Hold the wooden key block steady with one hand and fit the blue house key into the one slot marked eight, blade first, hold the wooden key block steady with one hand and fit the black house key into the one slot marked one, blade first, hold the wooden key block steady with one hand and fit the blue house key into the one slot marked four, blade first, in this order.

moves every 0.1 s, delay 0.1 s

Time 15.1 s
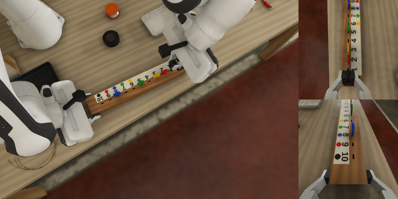C573 R454671296573557537545500411060e427531322 L516657324448581473455500589004e551540422

L500506500
L500506500
L500505500
L500505500
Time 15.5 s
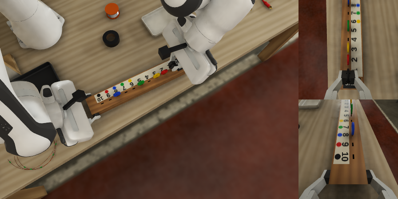C573 R454671296573557537545500411060e427531322 L516659324448581474455500589004e551541421

L500506500
L500506500
L500506500
L500505500
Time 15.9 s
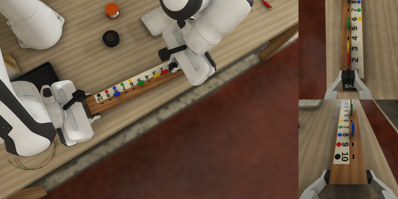C573 R454671296573557537545500411060e427531322 L516662324448581473454500589004e552543420

L500505500
L500503500
hold
hold
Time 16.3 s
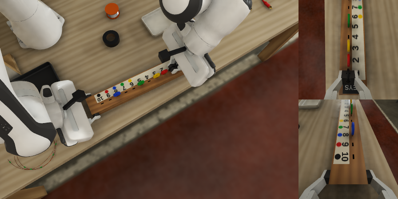C573 R454671296573557537545500411060e427531322 L516664324448581473454500589004e552544419

L500501501500500500520
hold
hold
hold
hold
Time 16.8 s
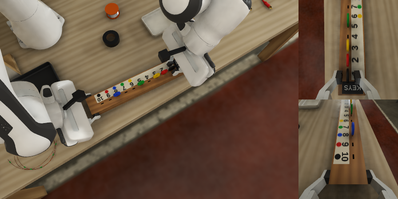C573 R454671296573557537545500411060e427531322 L516664325448581473454500589024e552544419

hold
L500497499
L500489499
L497483498
L490482495
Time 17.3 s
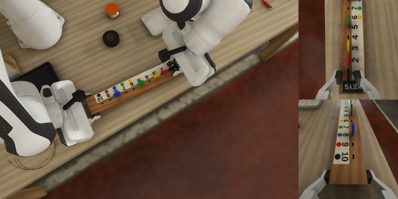C573 R454671296573557537545500411060e427531322 L516662324448581473454500589024e552543420

L481485491
L470491485
L462496480
L458500479
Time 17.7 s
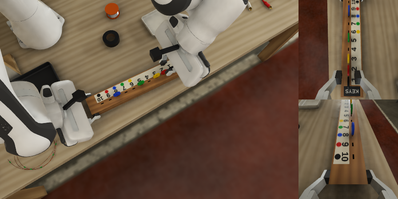C573 R454671296573557537545500411060e427531322 L506656319448581474455500589024e545543419

L459500478
L458501478
L458501478
L458503479
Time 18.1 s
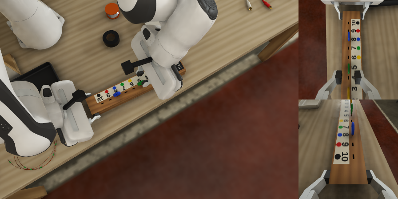C573 R454671296573557537545500411060e427531322 L488656310448581474455499589024e534550413

L462506480
L472513485
L484517491
L493517496
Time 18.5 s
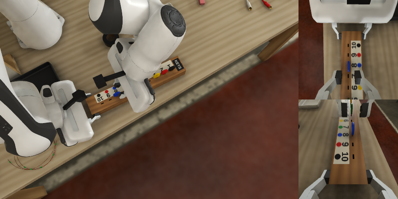C573 R454671296573557537545500411060e427531322 L474658303448582474455499589024e527557410

L498513499
hold
hold
hold
